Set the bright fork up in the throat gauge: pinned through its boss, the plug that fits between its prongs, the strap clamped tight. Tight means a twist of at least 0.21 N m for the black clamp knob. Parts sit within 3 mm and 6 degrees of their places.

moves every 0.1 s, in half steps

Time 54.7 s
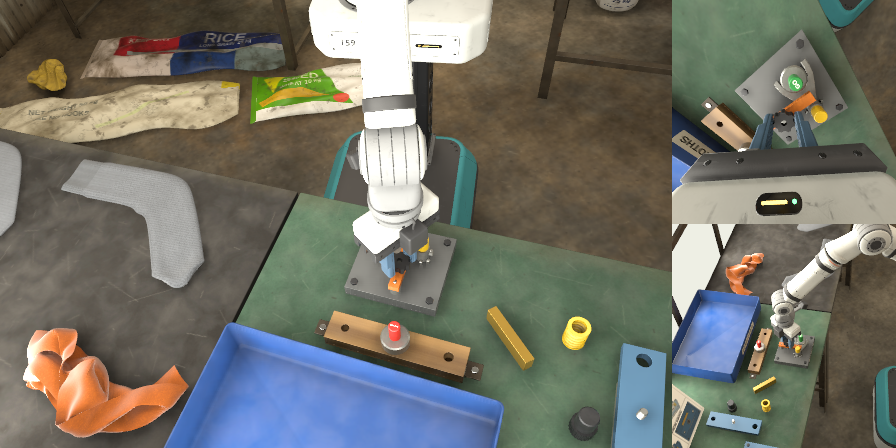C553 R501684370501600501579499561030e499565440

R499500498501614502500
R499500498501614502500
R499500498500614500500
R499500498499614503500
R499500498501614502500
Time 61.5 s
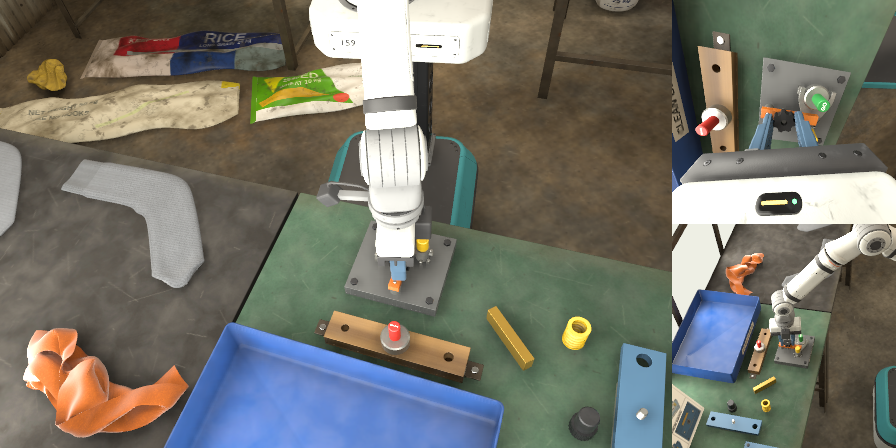C553 R501685369500600501520499598031e499565440

R500500500500614500500
R500500500500614500500
R500500500500614500500
R500500500500614500500
R500500500500614500500
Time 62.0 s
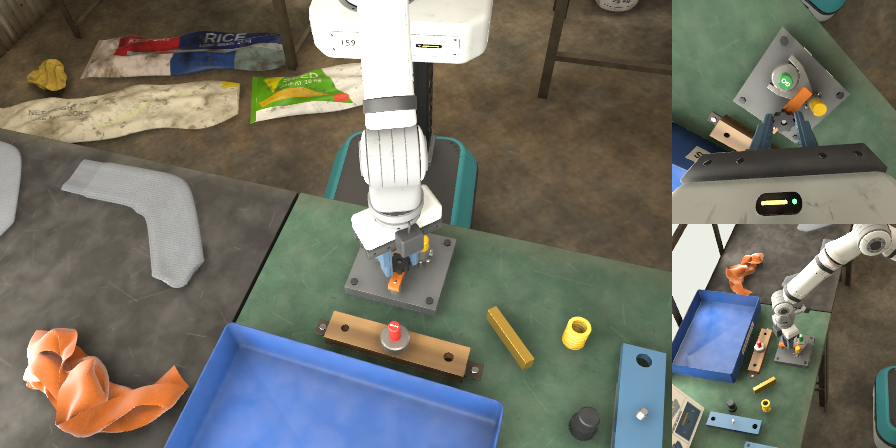C553 R501685369500600500594499533031e499565440

R500500500500614500500
R500500500500614500500
R500500500500614500500
R500500500500614500500
R500500500500614500500
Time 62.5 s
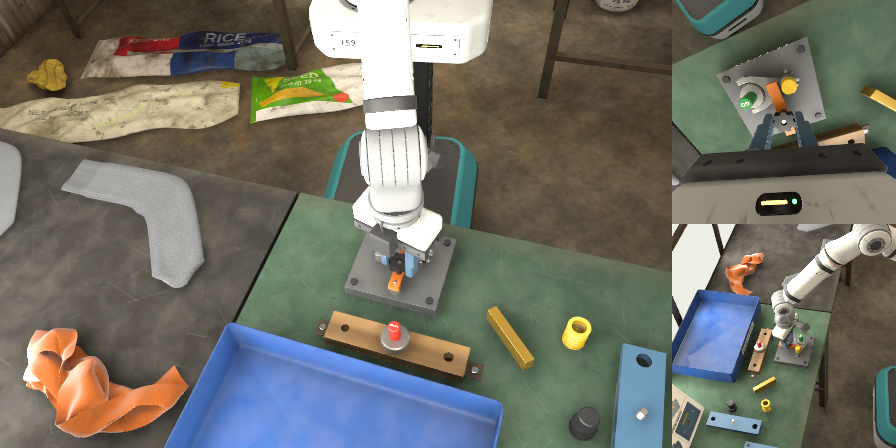C553 R501685369500600500576500435031e499565440

R500500500500614500500
R500500500500614500500
R500500500500612500500
R500500500500612500500
R500500500500614500500
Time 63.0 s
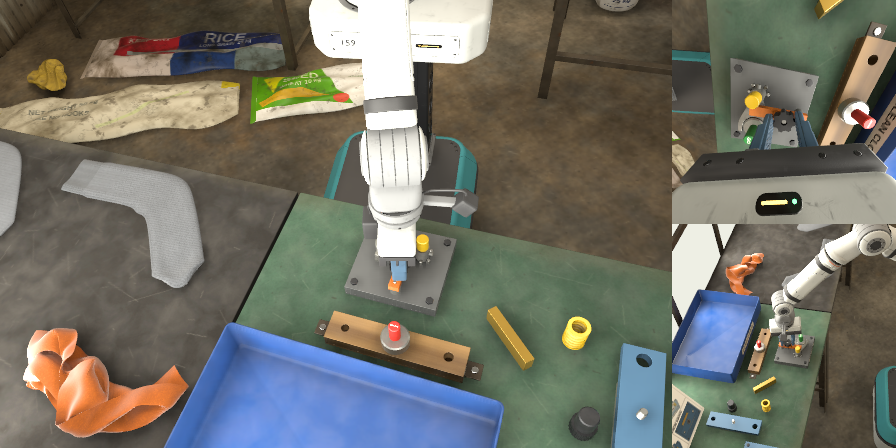C553 R501685369500600500484500401031e499565440

R500500500500614500500
R500500500500614500500
R500500500500614500500
R500500500500614500500
R500500500500590500500
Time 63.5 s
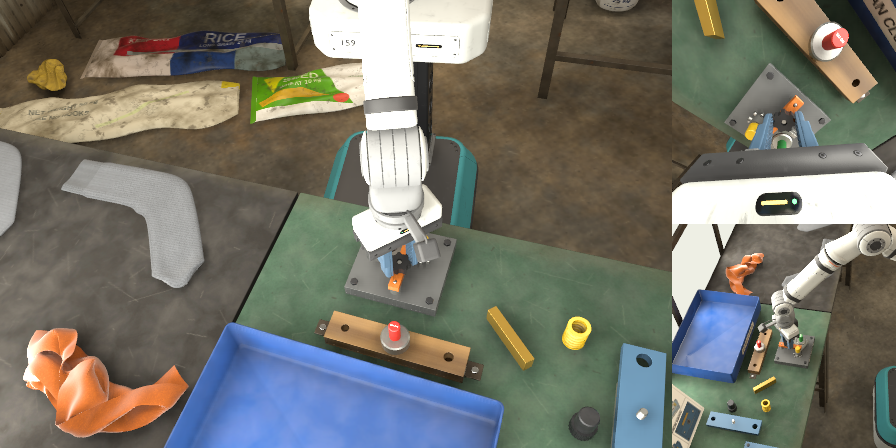C553 R501685369500600500407500463031e499565440

R500500500500546500500
hold
hold
R500500500500500500515
R500500500500500500510
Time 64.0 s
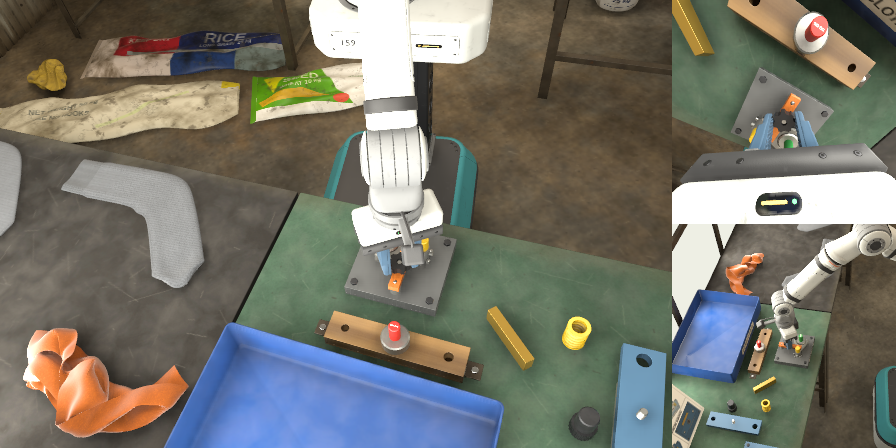C553 R501685369500600500404500474031e499565440

hold
hold
R500500500500492500500
R500500500500452500500
R500500500500408500500
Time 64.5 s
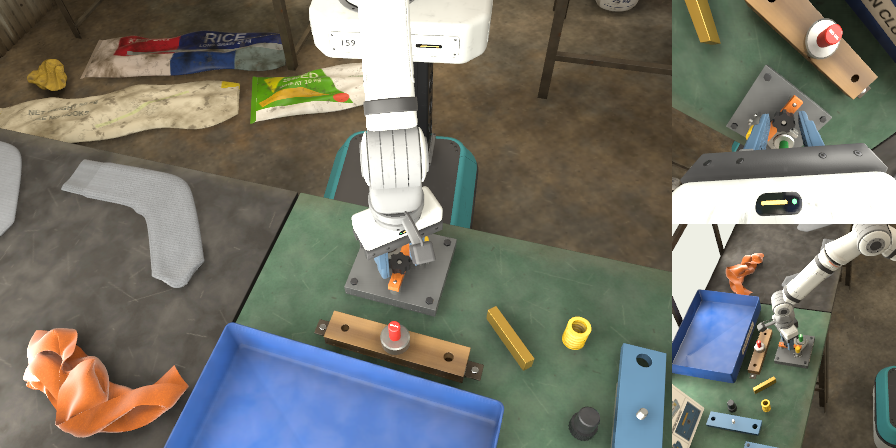C553 R501685369500600501408500461041e499565440

R500498500500388500500
R500498500500384500500
R500500500500382500500
R500500500500382500500
R499500503500382500500
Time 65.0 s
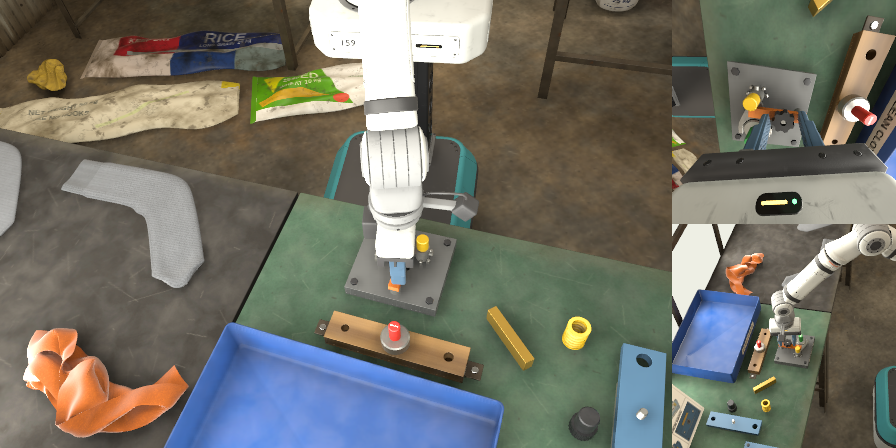C553 R501685369500600500499500400041e499565440

R499498503500384500500
R500498500500384500500
R500500500502382499500
R500500500502382499500
R500500500500382500500
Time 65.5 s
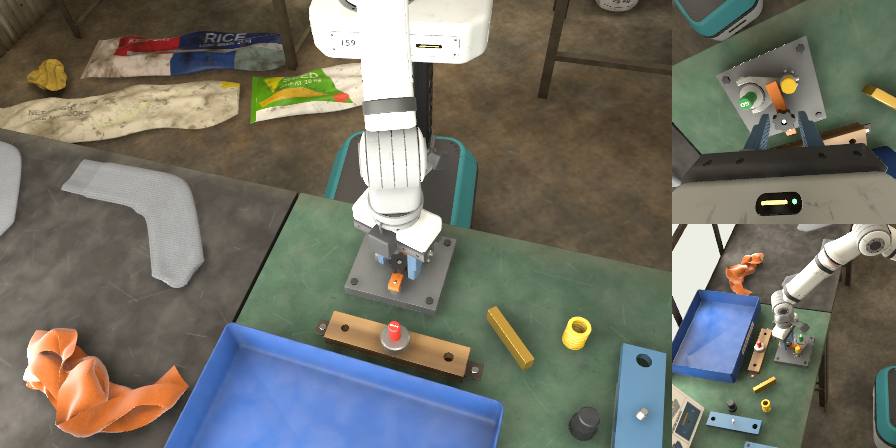C553 R501685369500600501587500451041e499565440

R500500500500382500500
R500500500500384500500
R500500500500384500500
R501498502500382500500
R501498502500382500500
